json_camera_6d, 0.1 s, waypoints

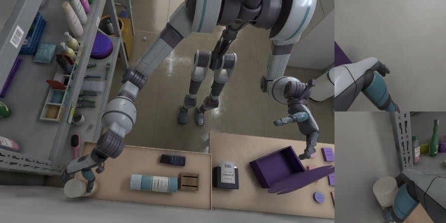R -367 316 810, -16 90 40, -99 -17 0, 57, tips 21 19 153, 30 96 155, 6 97 154. L 455 98 706, -80 46 -39, -57 -79 23, 119, tips 21 13 152, 30 -130 154, 6 -130 154. Base. Camera 1045, 6 -36 -93
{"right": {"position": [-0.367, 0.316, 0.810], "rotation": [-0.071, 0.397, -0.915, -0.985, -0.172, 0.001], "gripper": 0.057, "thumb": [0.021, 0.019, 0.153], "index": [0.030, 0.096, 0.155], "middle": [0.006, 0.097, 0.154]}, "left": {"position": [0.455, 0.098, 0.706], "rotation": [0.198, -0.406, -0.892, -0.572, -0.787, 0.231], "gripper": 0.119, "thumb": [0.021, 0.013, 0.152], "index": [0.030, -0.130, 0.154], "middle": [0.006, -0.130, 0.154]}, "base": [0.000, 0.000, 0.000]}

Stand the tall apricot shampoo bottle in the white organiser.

{"right": {"position": [-0.367, 0.309, 0.795], "rotation": [-0.071, 0.397, -0.915, -0.985, -0.172, 0.002], "gripper": 0.042, "thumb": [0.023, 0.049, 0.147], "index": [0.030, 0.076, 0.151], "middle": [0.006, 0.085, 0.152]}, "left": {"position": [0.455, 0.098, 0.706], "rotation": [0.198, -0.406, -0.892, -0.572, -0.787, 0.231], "gripper": 0.119, "thumb": [0.021, 0.013, 0.152], "index": [0.030, -0.130, 0.154], "middle": [0.006, -0.130, 0.154]}, "base": [0.000, 0.000, 0.000]}
